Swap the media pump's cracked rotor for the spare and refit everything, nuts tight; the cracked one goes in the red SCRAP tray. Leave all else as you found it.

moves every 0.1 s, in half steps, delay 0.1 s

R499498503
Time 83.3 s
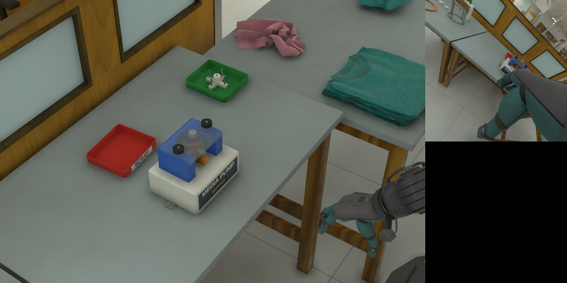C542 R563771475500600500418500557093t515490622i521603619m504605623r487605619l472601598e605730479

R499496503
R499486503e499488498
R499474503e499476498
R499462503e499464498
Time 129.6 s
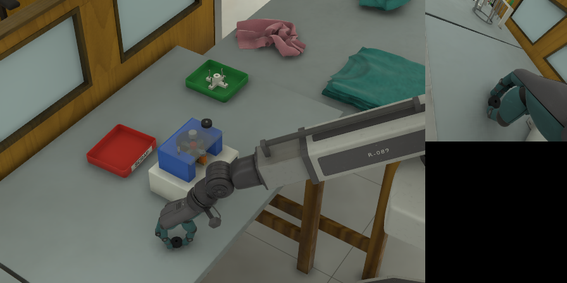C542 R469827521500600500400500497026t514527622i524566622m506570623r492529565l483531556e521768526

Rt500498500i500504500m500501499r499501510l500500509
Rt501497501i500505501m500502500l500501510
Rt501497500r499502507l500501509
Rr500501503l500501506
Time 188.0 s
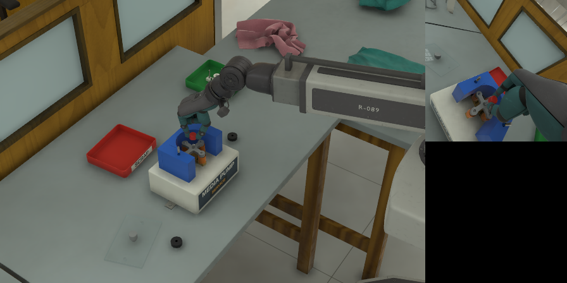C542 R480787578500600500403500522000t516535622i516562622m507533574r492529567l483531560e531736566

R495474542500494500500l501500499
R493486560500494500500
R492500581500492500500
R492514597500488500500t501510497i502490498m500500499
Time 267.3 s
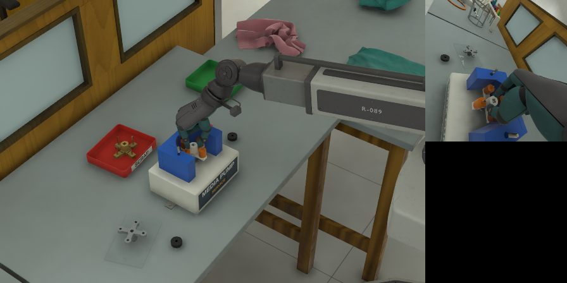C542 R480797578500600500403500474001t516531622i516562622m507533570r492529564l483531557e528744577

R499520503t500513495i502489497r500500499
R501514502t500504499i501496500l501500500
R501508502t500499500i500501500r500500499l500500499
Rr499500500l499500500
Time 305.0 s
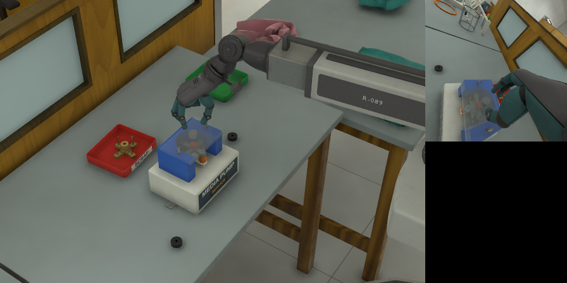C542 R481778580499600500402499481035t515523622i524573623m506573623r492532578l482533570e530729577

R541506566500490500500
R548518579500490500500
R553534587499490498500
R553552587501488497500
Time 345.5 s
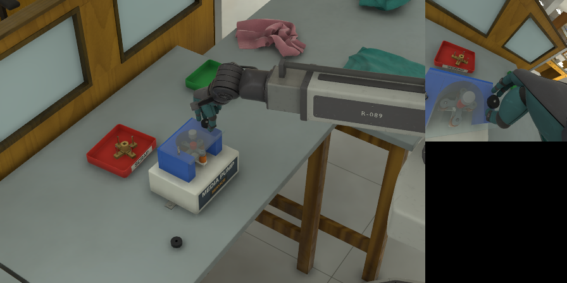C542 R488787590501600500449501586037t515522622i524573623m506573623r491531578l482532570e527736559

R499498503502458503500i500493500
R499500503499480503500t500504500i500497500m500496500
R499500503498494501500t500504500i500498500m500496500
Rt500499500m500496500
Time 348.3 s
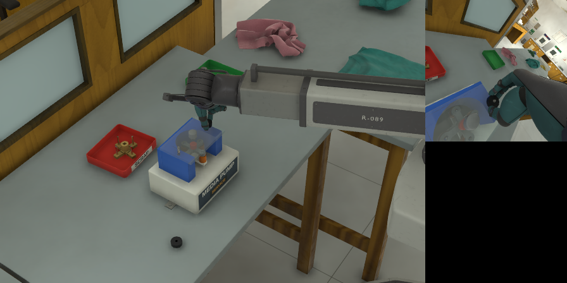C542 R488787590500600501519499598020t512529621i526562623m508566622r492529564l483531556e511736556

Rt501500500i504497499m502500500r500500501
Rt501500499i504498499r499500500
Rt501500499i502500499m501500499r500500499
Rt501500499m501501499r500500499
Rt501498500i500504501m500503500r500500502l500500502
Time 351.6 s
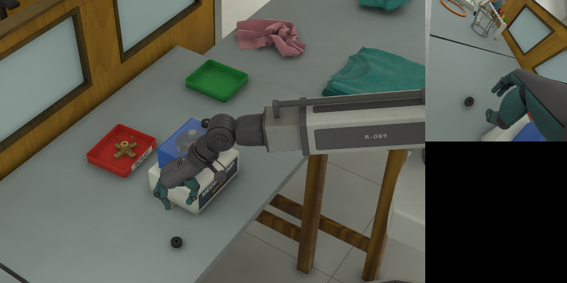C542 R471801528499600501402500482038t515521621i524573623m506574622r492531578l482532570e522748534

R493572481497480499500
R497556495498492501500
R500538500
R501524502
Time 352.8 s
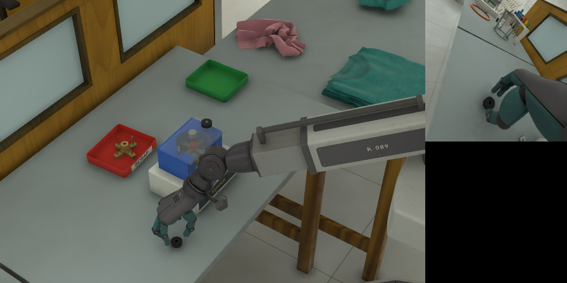C542 R469823522500600500406500465038t515521621i524573623m506574622r492531578l482532570e518766533

R499514503t500504500i500496500m500496500
R501508502t500508500i500492500m500492500
R501504502t500510501i500490500m500490501
Rt500509500i499496500m500491500
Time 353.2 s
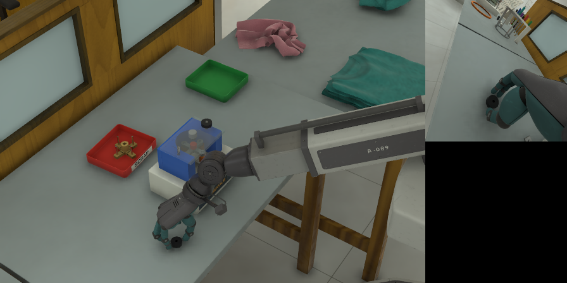C542 R469826522500600500406500466030t515524621i524569623m506571622r492531578l482532570e517769533

Rt501499500m501500500
Rt501505498i499497499m500499498r500500498l500500499
Rt502511496i499493498m500496497r500499496l501499497
Rt502515495i499492498m499493497l501499496
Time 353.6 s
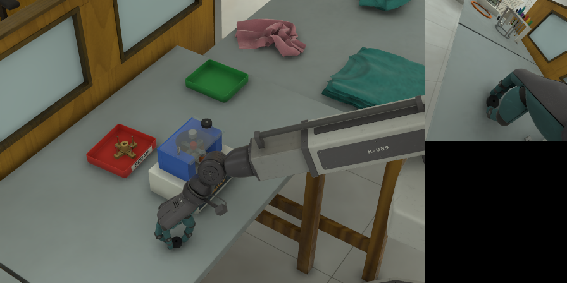C542 R469827522500600500406500466025t515527622i524566623m507567623r492531578l482532570e517769533

Rr500499496l502499496
R499488503i499492498r500499496l502500496
R499474503500498500500t501513496i499491498r500499496l501500496
R500454504500496500500r500499496l501499496
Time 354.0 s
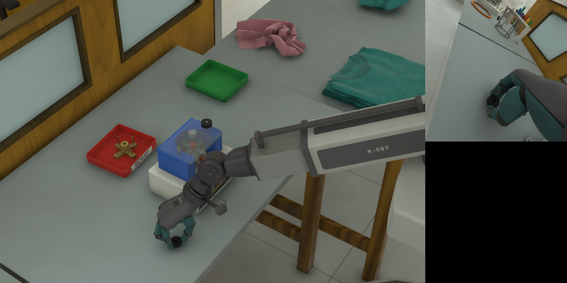C542 R469826522500600500406500466022t515529621i524566623m506566622r492530574l483531565e518768533

R500436512500490500500r500499496l501499496
R502420527500476500500r500499496
R501412541500462500500r500499496l500500498
R503420556500446500500r500499496
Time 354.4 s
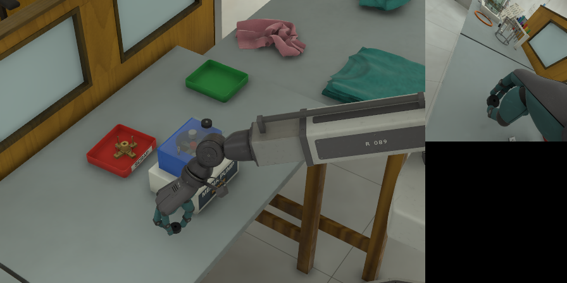C542 R469815523500600501409500459022t515529621i524565623m506566622r492529570l484530560e517757537

R503434568497434499500
R502438575497428499500r500500496l500501499
R501438578499424498500
R502436580499422498500
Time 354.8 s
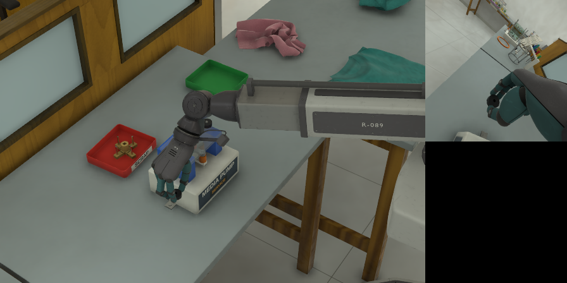C542 R470796538499600500439500420022t515529621i524565623m506566622r492528566l483530558e508744556

R502438580499424498500
R503440577499428498500
R502446571501432497500
R501458557501444497500
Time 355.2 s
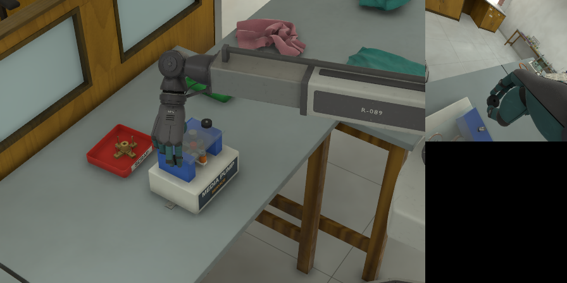C542 R471784552499600500486500401022t515529621i524565623m506566622r492528565l483531557e493732574

R501472546499458498500
R500492532500470500500
R499512519502482499500
R501522509
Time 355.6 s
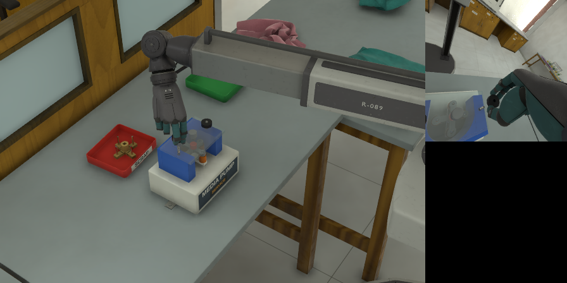C542 R471776564499600500526500403022t515529621i524565623m506566622r492528565l483531557e484727581

R500522504
R501514502
R501506502
R501502502
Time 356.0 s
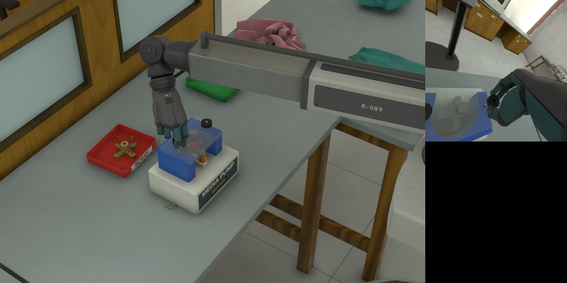C542 R471780565500600501529501404022t515529621i524565623m506566622r492528565l483531557e483730582

hold
hold
R499506503501500497500
R498512504501500495500
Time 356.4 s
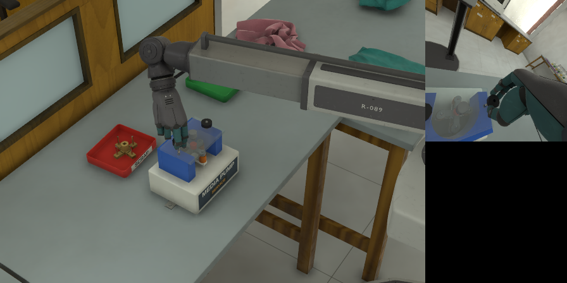C542 R471781565500600501529501404022t515529621i524565623m506566622r492528565l483531557e483731582

R498512504500500496500
R499510503
R501508502
R501506502
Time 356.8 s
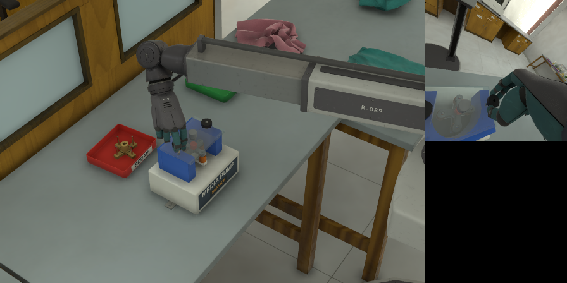C542 R471784565503600501529500404022t515529621i524565623m506566622r492528565l483531557e481733582

R501502502
Rt500513496m500494499r499501498l501500500
hold
hold
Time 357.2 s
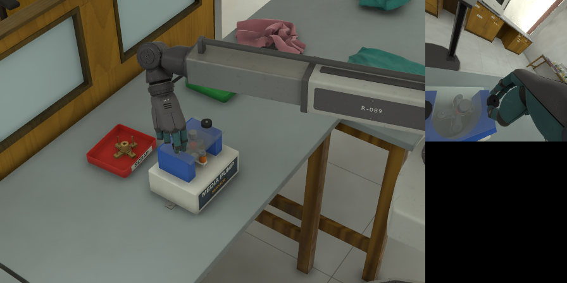C542 R471784565502600501529500404022t514529621i524565623m506566623r492529564l483531557e481734582

R501506502499488503500
R501512502498478504500
R501510502499482503500
R501508502499488503500
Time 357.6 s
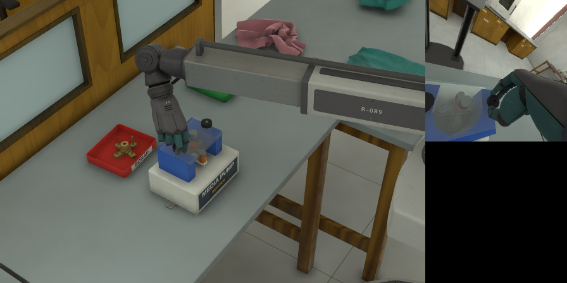C542 R471786565501600500537500407022t513529621i524565623m506566623r492529564l483531557e480735581

R501504502499492503500t503513496m500493497
hold
R500502500
hold
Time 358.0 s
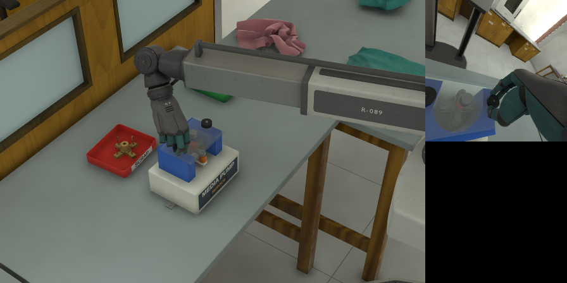C542 R471786565499600500543501410022t514528621i524565623m506566622r492529564l483531557e480736580

R501502502500508500500t502518494i498490498m500493498
R501502502500550500500t504529488i497485496m500487495r500500499l500500502
R498502501500592500500t505534484i497482494m500484493l500500501
R498502501500612500500i497481494
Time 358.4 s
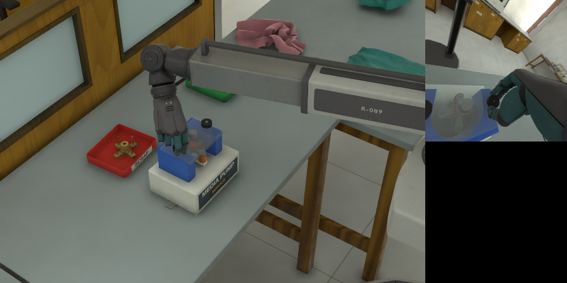C542 R471786565500600501528501404021t514528621i524564623m506565622r492529564l483531557e483736582

R500502500498616501500t505532486i497482495m499485494
R501502502498618501500t505530487i497484495m499486494
R499502503501618502500t506527489i497486496m499487495
R499502503501618502500t506523491i498488497m499490496r500500498
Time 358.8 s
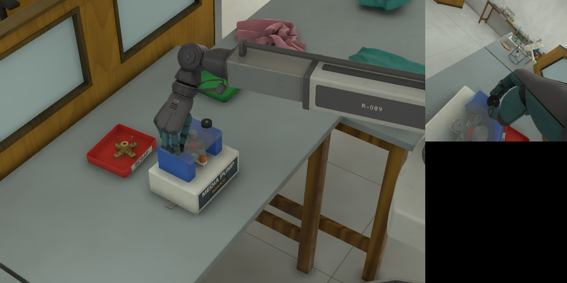C542 R471786565501600500437501423021t513529621i524564623m507565622r492529564l483531557e505736580

R499502503501616502500t505520493i498490497m499491497l501500500
R499502503501614502500t504517494i498490498m500492498
R501502502501612502500t503516495i498491498m500493498
R501502502501608502500
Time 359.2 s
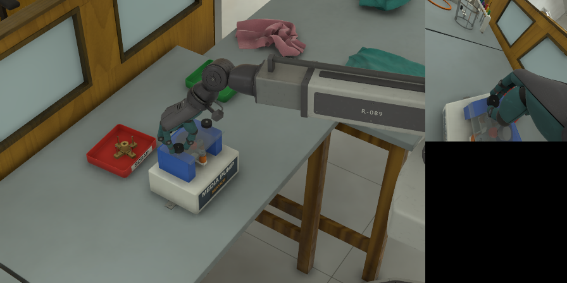C542 R471786565501600500400501499022t514529621i524565623m506566623r492529564l483531556e521735564

R499502503501606502500t503515495
R499502503503608501500t503516495m500492497
R499502503503614501500t503518494i498489497m500491497
R499502503502616499500t503520493i498487497m500490496
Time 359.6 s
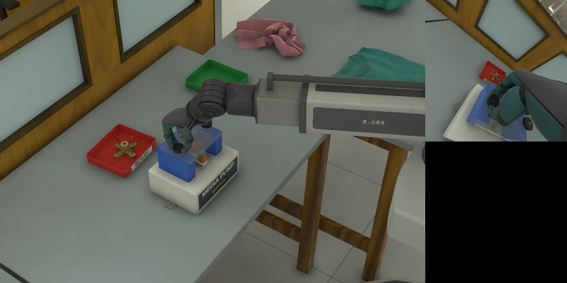C542 R471786565500600499431501572022t515529621i524565623m506566623r492529564l483531556e519735546

R499502503502616499500t503521492
R500502504502616499500t503522492i497487497m499489496
R500502504502616499500t504522492
R499502503501616497500t504521493m499491497
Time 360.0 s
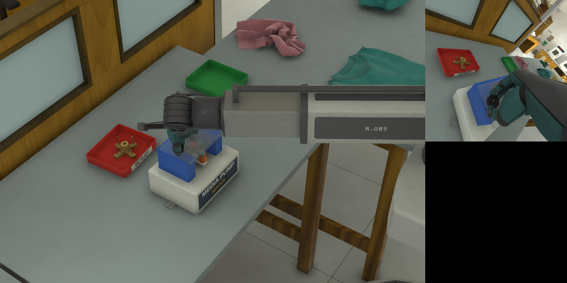C542 R471786565499600500512501599021t514528621i524564623m506565622r492529564l483531556e500735536

R499502503499616498500t503519493i498489497m500492497
R501500502499592498500t501509498i499495499m500496499r500500499
R501500502499558498500t499500500i501500500m501500500r500500501
R502500503499528498500t500499500i500501500r499500500
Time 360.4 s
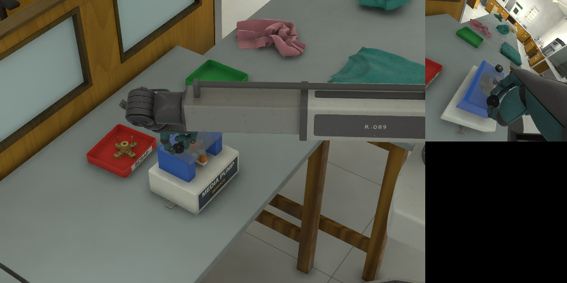C542 R471786565499600500576501565023t515528622i524565623m506565623r493529564l483531556e479736541

R499500503499510498500m500501500r500500499
Rt501500500i500501500r500500499
Rt501499500i500502500m499502500
R501500502t501495500i500507500m500506500r500500502l500500502
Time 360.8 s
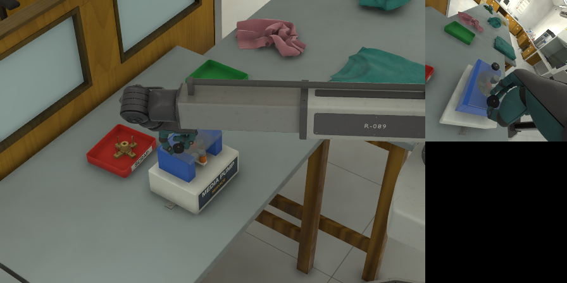C542 R471786565500600500581500559026t514526622i524566623m506567623r493529564l483531557e476736543

Rt501494500i499508500m500507500r499501507l500500505
R501500502500478500500t500496500i499506500m500505500r499501506l500501510
R499500503500432500500t500499500i500502500m500502500l500501507
R499500503500398500500r500501503
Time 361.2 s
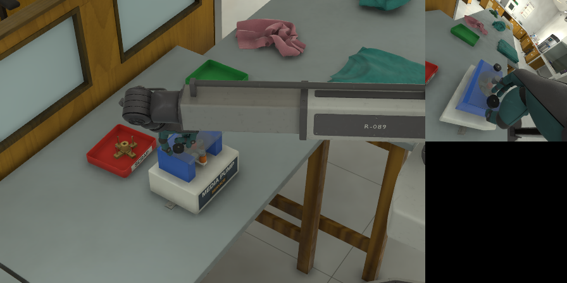C542 R471787565500600500572500570038t515521622i524574623m506574623r492530571l482531563e477736542

R501500502500386500500r500501503l500501502
R503498501501384502500l500501502
R501498502499384503500r499501503l500501502
R501500502499384503500r499501503l500501502
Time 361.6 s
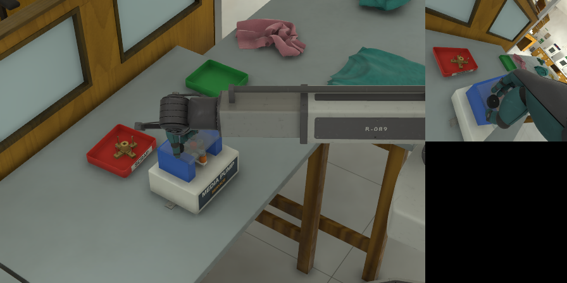C542 R471787565501600499494501600038t515521622i524574623m506574623r492531574l482532566e498736536

R501500502499384503500l500501502
R501500502499386503500r500500502l500501502
R501498502499390503500
R502498503499396503500l500500501
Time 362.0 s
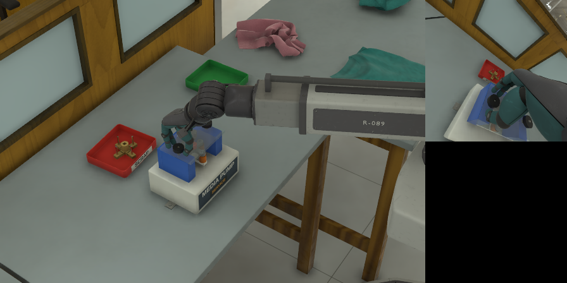C542 R471787565501600500420501560038t515521622i524574623m506574623r491531577l482533568e518735545

R500500504499396503500l500500502
R500500504499394503500
R500498504497390502500
R498498504496386500500
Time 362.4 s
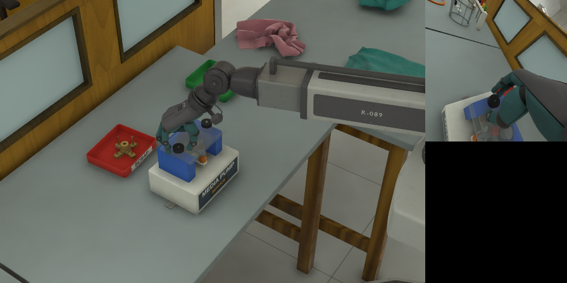C542 R471787565501600502401501484038t515521622i524574623m506574623r491531578l482533570e522735561

R498500504497386499500
R500500504497386499500
R500498504497384499500
R499498503497384499500
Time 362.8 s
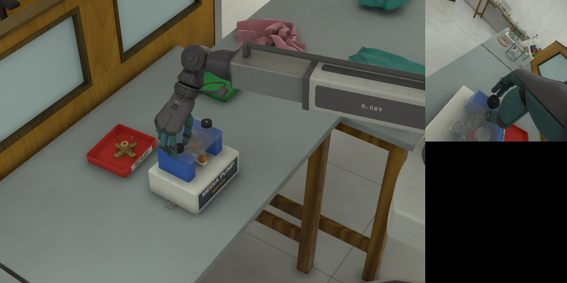C542 R471787565500600502440501420038t515521622i524574623m506574623r491531578l482533570e508735579

R499500503497386499500
R499500503498390497500t500502500i500496500m500498500
R499498503498420497500t500505500i500492500m500495500
R499496503498454497500m500495500
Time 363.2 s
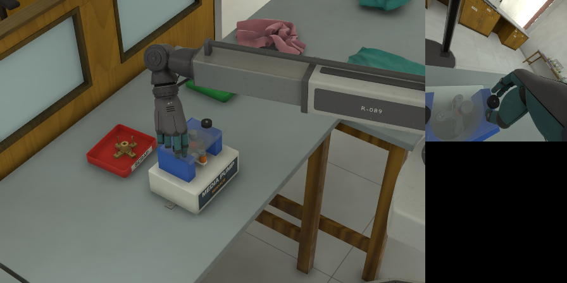C542 R471787565499600501529501404035t515522622i524572623m506573623r491531578l482533570e485736582

R499498503499478498500t500504500i500494500m500495500
Rt500501500m500495500
Rt501512496i499491498m500494498r500500498l501499500
Rt503527490i497484496m500488495r500499496l501499497
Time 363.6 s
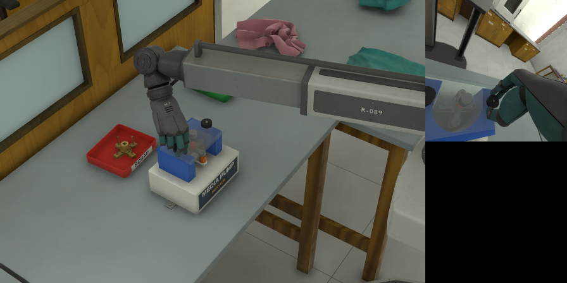C542 R471786565499600500543500410026t515525622i524566623m506567623r491531578l482533570e479736580

R501500502500508500500t503528488i497484495m500488494l502499496
R501500502500548500500t503528488i497483495r500499496
R501500502500592500500r500499496l502500496
R501498502500612500500t503528488m499488495r500499496l501499496
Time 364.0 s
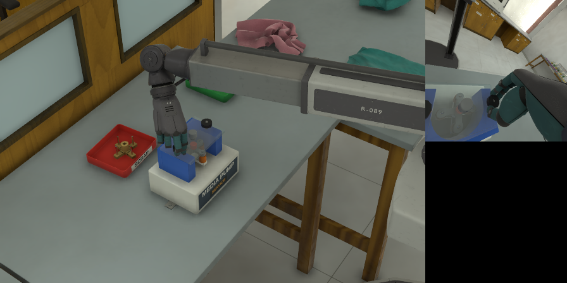C542 R471787565500600500518500402022t515528621i524564623m506566622r491530574l483531566e483736582

R501498502500616500500t505530487i497482495m499486494r500499496l501499496
R500500500501614502500t506530486r500499496l501499496
R498500501501614502500t506528488i497483495r500499496l501500496
R499500503501616502500t505525490i497485496m500489496r500499496
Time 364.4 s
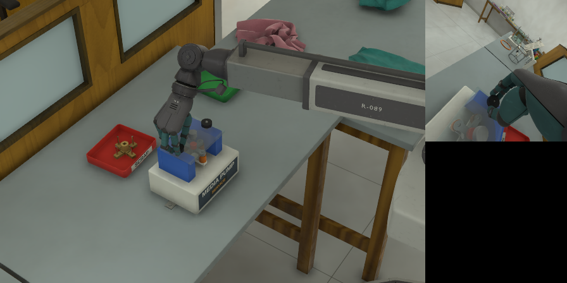C542 R471787565501600500436501423021t514528621i524564623m506565622r492529570l484530560e505736580

R501500502501616502500t505523491i498487496m500491496r500499496l500500498
R501500502502612503500t504520493i498488497m500492497r500500496
R501500502503608501500t504518494i498489497m500493497
R501500502503606501500m500492497r500500497l500501500
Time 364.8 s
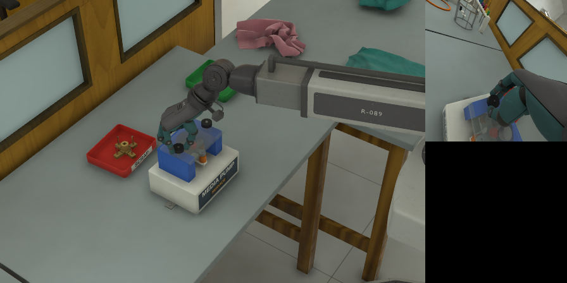C542 R471787565500600499400500499022t514529621i525565623m506566622r492528566l483530557e521735564

R499500503503606501500t505519493i497487497m500491497r500500497
R499500503502608499500t505522492i497486496m500489496
R499500503503612498500t505525489i497483495m500488495r500501498
R499500503503614498500t505526489m500487495
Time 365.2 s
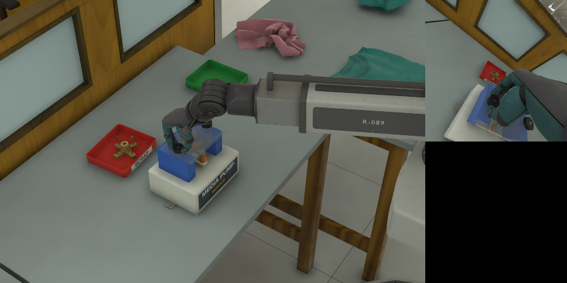C542 R471787565500600498431501573022t515528621i524565623m506566622r492528565l483531556e519735546

R500500504503616498500t504527489i498482495
R500500504503616498500t505528488
R501500502501614497500t504527488i497483495
R501500502501614497500t505526489i497485496m500489496
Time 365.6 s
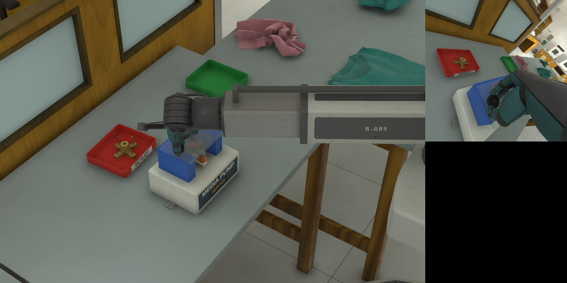C542 R471787565498600500512501599021t514528621i525564623m506565622r492529564l483531557e500736536

R499500503500616496500t504522491i497487496m500491496
R499500503500590496500t502510497i499494499m500496499r500500499
R499500503500554496500t499500500i501500500m499500500r500499500l500500499
R501500502499526498500t500499500r499500500l500500499
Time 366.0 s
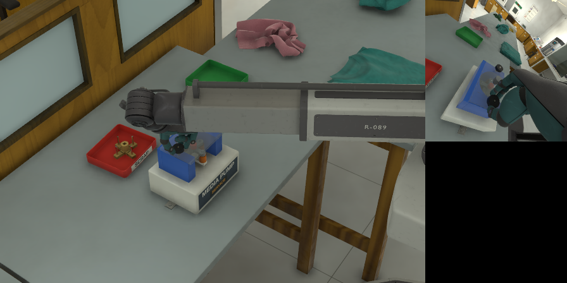C542 R471787565499600501576500565023t514528621i525565623m506566622r492529564l483531556e479736541

R501500502i500501500m500500499r500501500l500500501
R501500502499502498500t501500500m500501500r500501500l500500501
Rt501499500i499502500m500502500
Rt501495500i499507499m500506500r500500502l500500502
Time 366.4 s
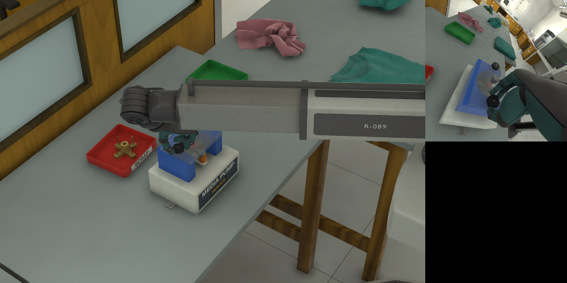C542 R471787565500600500581500559026t513526621i525566623m506567622r492529565l483531556e476736543

Rt502494500i499507499m500506500r500500503l500500505
R499500503500482500500t501496501i499506500r500499506l500500507
R499500503498436501500t501499500r500499506l500501509
R501498502498400501500t500501500r500500506l500500505
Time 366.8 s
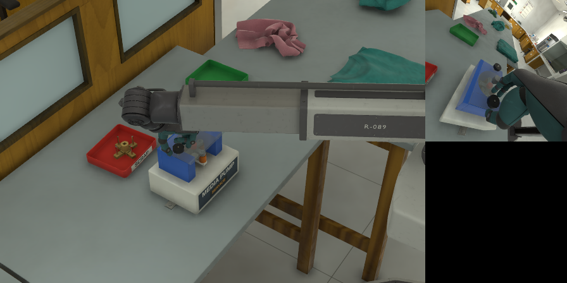C542 R471787565500600500573500569038t515520622i524573623m506573622r492529570l482531562e477736542

R503498501501386502500m501500501l500501503
R501498502501384502500r499501502l500501502
R501498502501384502500r499501502l500501502
R501500502501386502500l500501502
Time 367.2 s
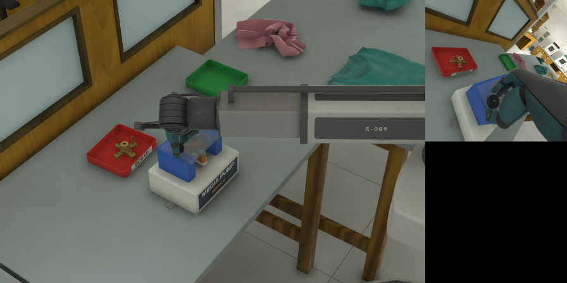C542 R471787565500600499496501600037t515521622i524574623m507574623r492529575l482532567e497736536

R501500502499384503500r500501502l500500502
R501500502499386503500r500501502
R501498502499392503500
R502498503499394503500r500501501l500500501
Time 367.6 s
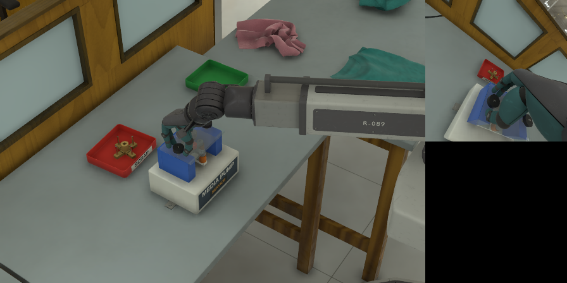C542 R471787565501600500421501561037t515522622i524574623m507573623r491530577l482532569e518735544

R500498504499396503500l500500502
R500500504498396501500
R500500504498390501500
R498498504497386502500
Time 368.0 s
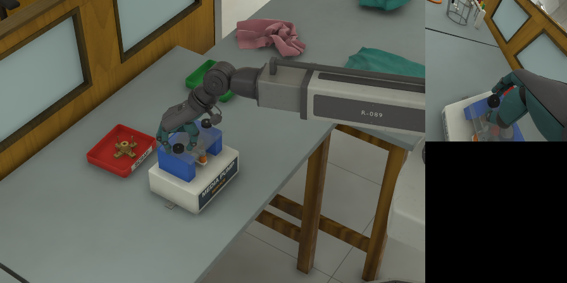C542 R471787565501600501401501486037t515522622i524574623m507573623r491531578l482532570e522735561

R498498504496384500500
R499500503497384499500
R499500503497384499500
R500498504497384499500
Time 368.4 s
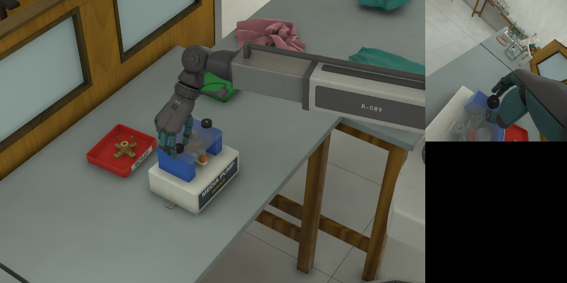C542 R471787565500600502439501421037t515522622i524574623m507573623r491531578l482532570e508736578

R500498504497386499500
R499498503498390497500t500501500i500497500m500498500
R499498503498416497500t500504500i500494500m500494500
R499498503499450498500i500494500
